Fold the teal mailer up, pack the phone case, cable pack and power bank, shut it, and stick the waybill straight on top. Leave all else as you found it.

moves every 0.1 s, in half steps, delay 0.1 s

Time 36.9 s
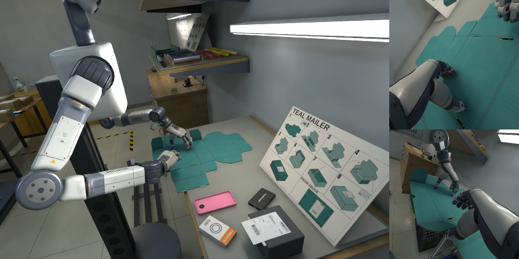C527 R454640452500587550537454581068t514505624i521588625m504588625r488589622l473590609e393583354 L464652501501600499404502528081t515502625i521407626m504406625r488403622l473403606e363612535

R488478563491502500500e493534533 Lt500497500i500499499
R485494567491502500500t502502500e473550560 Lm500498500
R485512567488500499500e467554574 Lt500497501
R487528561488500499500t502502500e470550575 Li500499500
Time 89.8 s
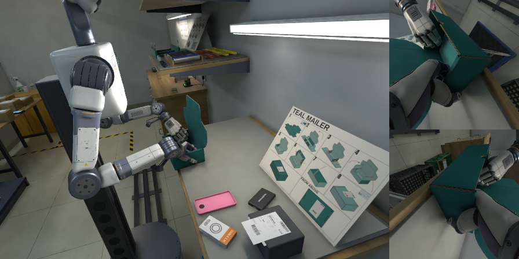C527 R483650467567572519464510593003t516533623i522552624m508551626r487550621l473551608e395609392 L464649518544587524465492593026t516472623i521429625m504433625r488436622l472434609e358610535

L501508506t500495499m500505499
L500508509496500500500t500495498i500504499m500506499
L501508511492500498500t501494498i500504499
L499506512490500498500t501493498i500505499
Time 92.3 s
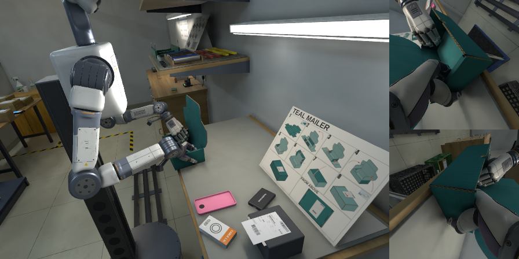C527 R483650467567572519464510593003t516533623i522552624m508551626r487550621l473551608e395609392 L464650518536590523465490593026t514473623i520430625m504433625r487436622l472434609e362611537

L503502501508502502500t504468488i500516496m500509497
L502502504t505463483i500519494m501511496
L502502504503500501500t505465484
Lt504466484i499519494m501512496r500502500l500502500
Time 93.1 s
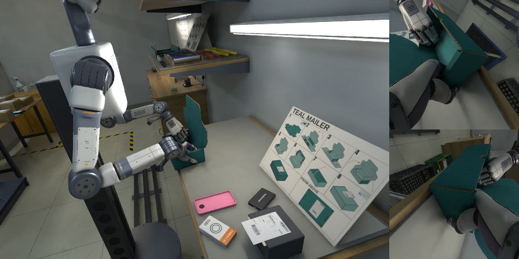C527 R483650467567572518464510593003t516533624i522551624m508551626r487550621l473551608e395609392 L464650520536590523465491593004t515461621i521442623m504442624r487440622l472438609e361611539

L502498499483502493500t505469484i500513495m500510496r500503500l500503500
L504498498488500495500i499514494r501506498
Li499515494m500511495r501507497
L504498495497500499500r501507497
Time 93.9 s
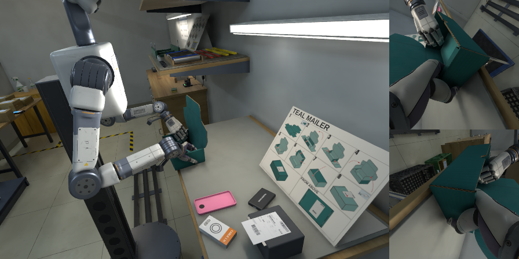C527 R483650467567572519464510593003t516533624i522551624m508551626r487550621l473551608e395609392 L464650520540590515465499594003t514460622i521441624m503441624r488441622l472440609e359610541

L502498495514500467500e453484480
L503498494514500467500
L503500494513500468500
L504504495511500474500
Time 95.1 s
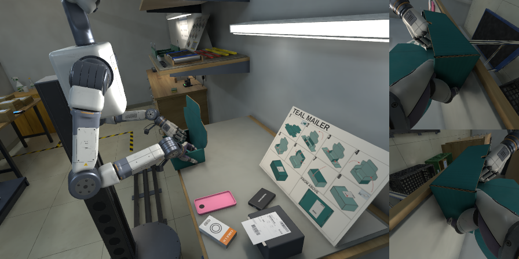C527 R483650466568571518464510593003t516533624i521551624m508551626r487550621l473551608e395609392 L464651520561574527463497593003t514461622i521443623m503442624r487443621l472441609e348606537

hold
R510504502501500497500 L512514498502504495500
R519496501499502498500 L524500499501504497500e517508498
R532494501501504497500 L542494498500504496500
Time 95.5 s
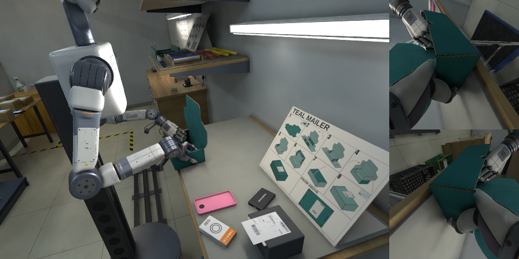C527 R484650466567572517465511593003t516533624i522552624m508551626r487550621l473551608e396610393 L465650520560576526464496593004t514461622i521442623m503442625r487442622l472441609e350607537

R539494502501504497500 L551494498500504496500
R538496500501506497500e520506517 L551496498500506496500
R536496499501506497500e520506517 L546496498500506496500
R534498500501506497500e522508516 L546498498500506496500
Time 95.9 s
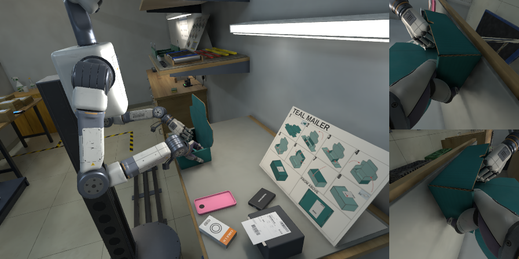C527 R492649466568572515468511594003t516533624i522552624m508551626r487550621l473551608e401611395 L475650520561575524468496595004t514461622i522442623m503442625r487442622l472441609e360611539

R537500501 L548500497
R538502500500504500500e533504498 L548500497499504498500
R536504499500506500500e538500487 L548502497499506498500
R530506500 L542506498
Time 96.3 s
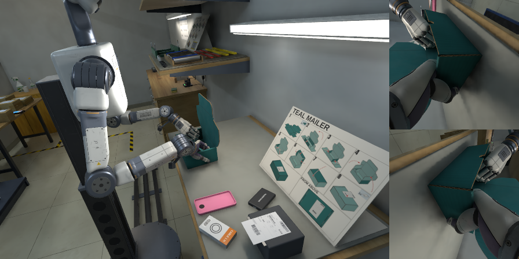C527 R499649465569572513471511595003t516533624i522552624m508551626r487550621l473551608e406612396 L484649519563575522471496596004t514461622i522442623m503442625r487442622l472441609e367613540

R522508502502504499500t502529488i498486493m497490494r501497499 L531510499497502499500t504476489i499510496m501507497r501504499
R511506503t500510497i499495498m499497498r500499500 L517506498t501491497i500503499m500503499r500501499
Rt500499500i501501500m501501500r500501500l500501500 Lt500501500i500499500m500499500r500499500l500499500
Rt500497500i501504500m502503500r500504500l500503500 L502504499501500497500t500503500i500497500m500497500r500497500l500496500
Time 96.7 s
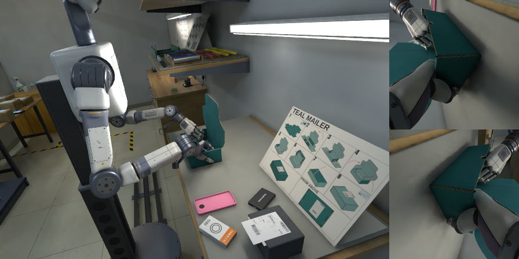C527 R503650465569572511473511596006t516531624i521552624m507552626r487550621l473551608e410613395 L489650519563575521472497596006t514463623i522441623m503441625r487441622l472441609e375614541

Rt500496499i501505500m502505500r500506500l499506500 Lt500504499i500495500m500495499r500495500l500494500
Rt499491500i500515501m500514500r500514500l499512501 Lt500509501i500491501m500492500r500491500l500492500
Rm498513500r500511500l499514501 Lt501511502r500493500l500493500
R501502502499500498500t499494501i500509501m498508500r500510500 L501504502t501507502i499498502
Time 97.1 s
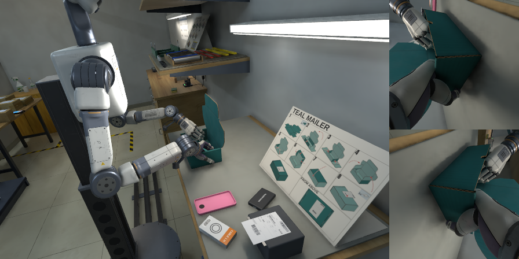C527 R503650465569572511473510596026t516523624i521564625m508564626r487562621l472563609e410613395 L490650519563575521472497596023t514471623i522433624m503434625r487433622l472432609e375614541

Rt499499500i500505500m497503499l500507500 Li499500501
Rt500502500m497501499r500503500
R500500500i499504501 L498498501t500499500
R492478498t500504500i500502501 L490478498
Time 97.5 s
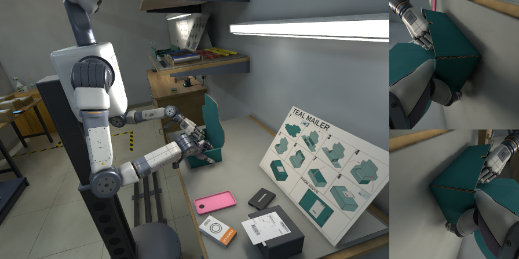C527 R503650465569571511473511596030t515523624i521568625m504567625r487567621l472570609e410613395 L490650519563575521472497596026t515474624i521433625m503433625r487432622l472430609e375614541

R481452494t500508499i500499500m500498500 L480452497e483498493
R471426493t501513497i500494498m500497499 L471426493e480496492
R466414491t501516496i500491498m500496499 L466412491e482496496
R466406491t500496502i500501501m500502501 L466406491e488498499
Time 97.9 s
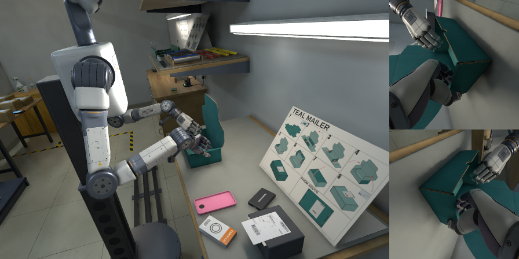C527 R498636464569571511473511596014t516535622i521563624m504565624r487567621l472570609e407612393 L484636518564574521472497596026t515474624i521433625m503433625r487432622l472430609e371613541

R469412489501502502500t499483503i500511502m500509501r500507500l500506500 L466416495e489498501
R487436471505516513500t499471502i500523501m500517501r500517501l500518500 L463452511501502493500e462488513
R504462448510530524500t500471500i500527500m500521501r500524501l499521499 L456492528501502486500
R514476436514538531500m500519500r500519500l501515498 L445514541502502478500
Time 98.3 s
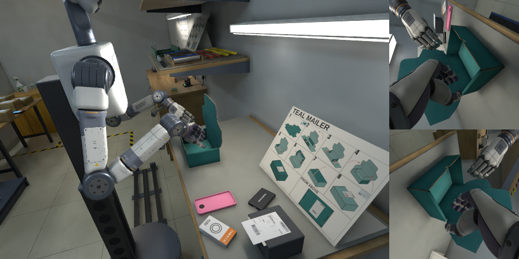C527 R494622457564577507483505598058t515510625i521585626m504581626r487584622l472587609e406611392 L476625520567571521473498596026t515473624i521433625m503433625r487432622l472430609e362610543

R516478433515542533500t500490500m500513500e504506516 L438516546502502474500
R523482436516548530500m500506499l501504498e505508522 L443516542504502478500
R530488441518552525500e508502502 L455512535504502482500
R535496450517552518500e504500498 L476508519502502490500
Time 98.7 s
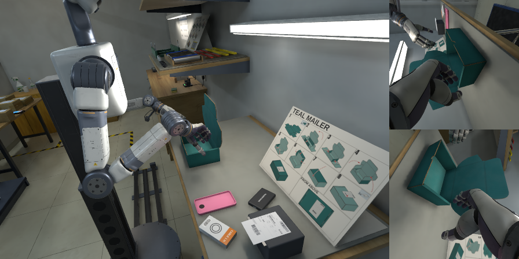C527 R498619443547588499517493598080t515499625i521594625m504594625r487594622l473595607e407612394 L465628528578559521475500597026t515473624i521433625m503433625r487432622l472430609e343599553

R538502457516552514500l500500501e503498496 L495504507
R541504462516554512500e503502505
R540506465515554510500l499500500e506502503
R538506469513554507500l500501500e509502500
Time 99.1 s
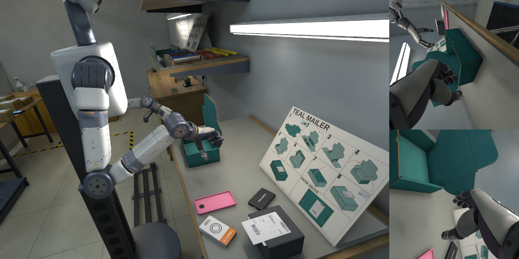C527 R506620435536593493554485583080t515499625i521594625m504594625r487594622l473593608e408612394 L464628529579558520475500597026t515473624i521433625m503433625r487432622l472430609e342597555

R539506470513552507500e513504511
R540506470513552507500e517506516
R542506469513552507500e523502508 L500500500
R540506470511550508500e530500500
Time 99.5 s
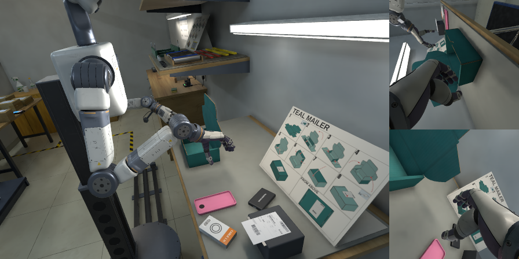C527 R513621429529595490579482559080t515499625i521594625m504594625r487594622l473595607e410613396 L464628529579558520475500597026t515473624i521433625m503433625r487432622l472430609e342597555

R540506470511548508500e534502500
R539506468511548508500e537504510
R539506468510548506500e538502512
R542508469510548506500e541502514 L500500500
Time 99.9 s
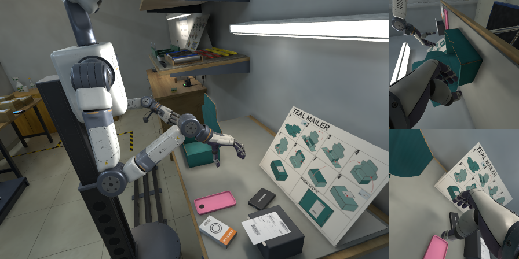C527 R522623421518598490596484521080t515499625i521594625m504594625r487594622l473595607e419613397 L464628529579558520475500597026t515473624i521433625m503433625r487432622l472430609e342597555

R540508470508546507500e545498508
R539506468508546507500e546498519
R541506467508546507500e549496515
R539506468509544504500e550494510
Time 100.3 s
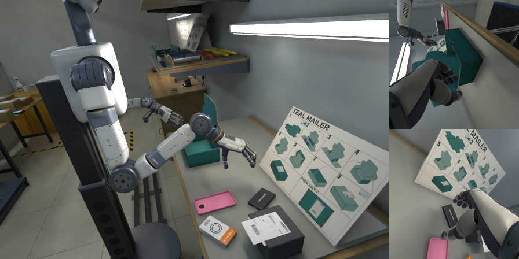C527 R530624414510599492599489487080t515499625i521594625m504594625r487594622l473595607e429613401 L464628529579558520475500597026t515473624i521433625m503433625r487432622l472430609e342597555

R539506468507544505500e550494517
R539506468507544505500e551492520
R539506468507542505500e553488515
R540508465507542505500e554486508
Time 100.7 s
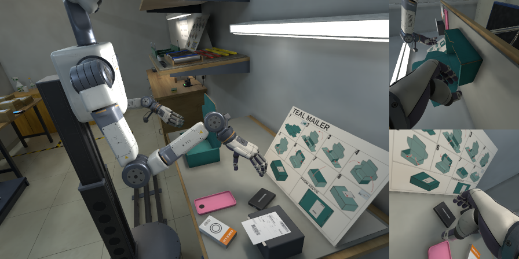C527 R539626408504600496590495456080t515499625i521594625m504594625r487594622l473595607e440611404 L464628529579558520475500597026t515473624i521433625m503433625r487432622l472430609e342597555

R539508466506542503500e552484513
R539506468506542503500
R535504472505538504500
R523502483504524503500
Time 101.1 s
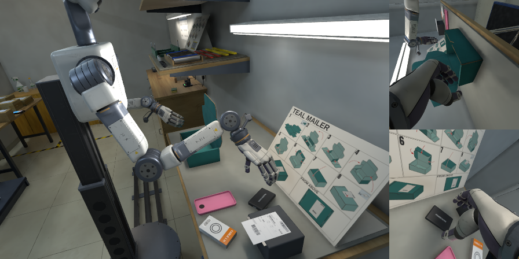C527 R547627401500600500572500431080t515499625i521594625m504594625r487594622l473595607e451608408 L464628529579558520475500597026t515473624i521433625m503433625r487432622l472430609e342597555

R506502494
R499500498
hold
hold
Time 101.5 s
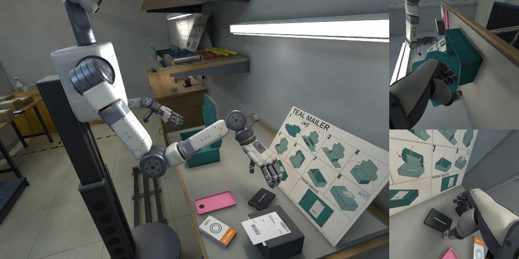C527 R548627400500600501570501428080t515499625i521594625m504594625r487594622l473595607e453607408 L464628529579558520475500597026t515473624i521433625m503433625r487432622l472430609e342597555

hold
L498500501
L496500502
hold
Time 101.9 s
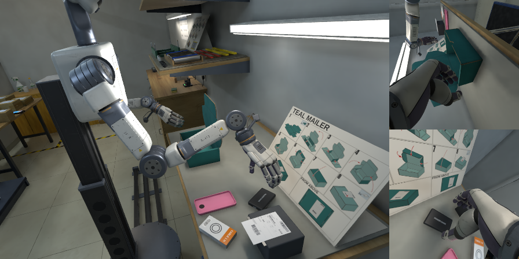C527 R548627400500600501570501428080t515499625i521594625m504594625r487594622l473595607e453607408 L464628529579558520475500597026t515473624i521433625m503433625r487432622l472430609e341597555

hold
hold
hold
R499526498
R499554498
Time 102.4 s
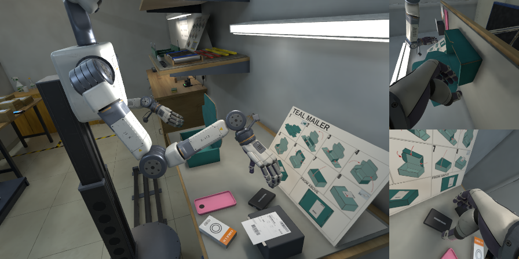C527 R548627400500600501570501429080t515499625i521594625m504594625r487594622l473595607e452607408 L464628529579558520475500597026t515473624i521433625m503433625r487432622l472430609e341597555

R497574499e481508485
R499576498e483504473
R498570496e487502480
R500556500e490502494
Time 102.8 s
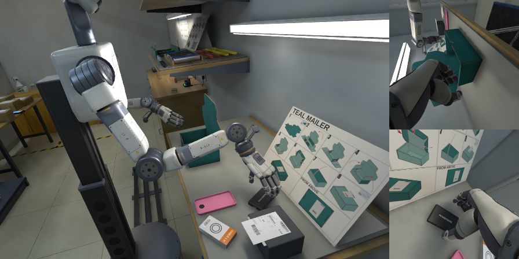C527 R547643400499600500570501428080t515499625i521594625m504594625r487594622l473595607e448608405 L464628529579558520475500597026t515473624i521433625m503433625r487432622l472430609e341597555

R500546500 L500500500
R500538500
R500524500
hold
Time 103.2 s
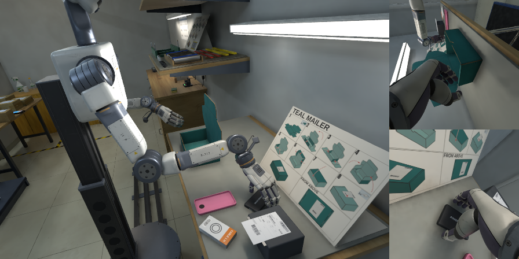C527 R547652400499600501570501429080t515499625i521594625m504594625r487594622l473595607e447609405 L464628529579558520475500597026t515473624i521433625m503433625r487432622l472430609e341597555

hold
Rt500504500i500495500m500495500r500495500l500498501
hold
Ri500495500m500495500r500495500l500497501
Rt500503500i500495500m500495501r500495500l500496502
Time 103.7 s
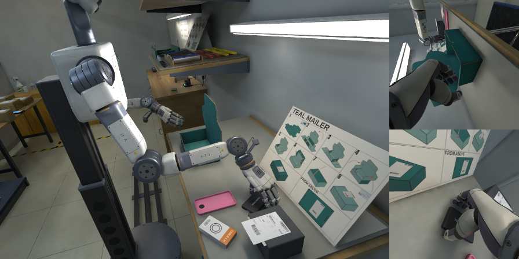C527 R547652400500600500570500428072t515503625i521590625m504590625r487590622l473594608e447609405 L464628529579558520475500597026t515473624i521433625m503433625r487432622l472430609e341597555

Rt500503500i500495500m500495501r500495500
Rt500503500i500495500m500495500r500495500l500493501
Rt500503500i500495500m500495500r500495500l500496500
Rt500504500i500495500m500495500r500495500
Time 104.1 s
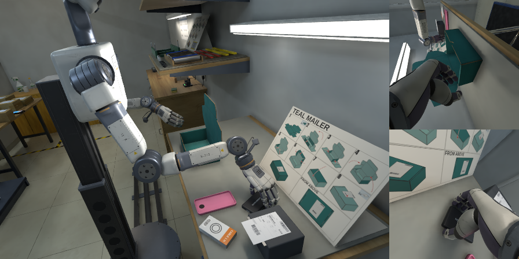C527 R547652400500600500570500429065t515505625i521584625m504586625r487584622l473585610e447609405 L464628529579558520475500597026t515473624i521433625m503433625r487432622l472430609e341597555

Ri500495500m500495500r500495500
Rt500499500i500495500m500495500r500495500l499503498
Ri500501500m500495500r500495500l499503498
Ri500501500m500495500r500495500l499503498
